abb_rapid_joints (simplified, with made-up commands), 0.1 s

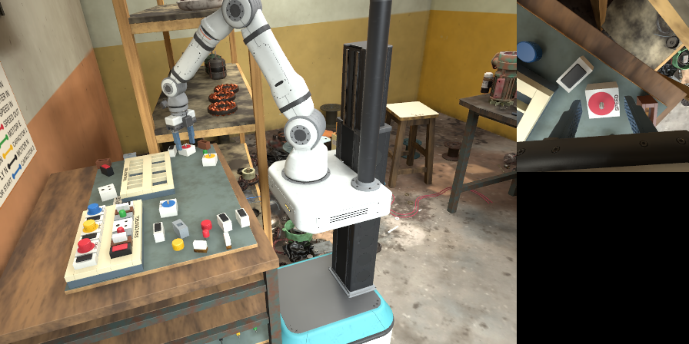R joints 40 22 112 0 46 12, 424 -303 54, -1 0 -100, -78 -62 1, 60. Torso joints 434. Base. Camera 485 962 566, -23 -85 -47, -95 30 -7
MoveAbsJ [39.6,22.1,112.5,-0.3,45.9,12.2], v10, fine, tool0;
g_MoveTo 59.5;
Set_torso [433.8];
Set_base [0.0,0.0,0.0];

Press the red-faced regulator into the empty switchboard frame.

MoveAbsJ [39.6,23.0,113.0,-0.3,44.6,12.3], v80, fine, tool0;
g_MoveTo 35.5;
Set_base [0.2,0.0,0.0];
